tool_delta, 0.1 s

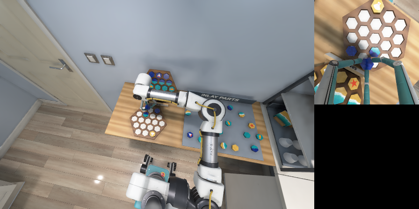R -72 802 410, 1 100 -1, -99 1 15, 35, tips 0 -23 199, 21 12 199, -21 13 199. Base. Camera 878, 0 88 47, 100 0 0

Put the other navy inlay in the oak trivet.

R494536504499499503485t500509498i486493496m514493496 B500500500
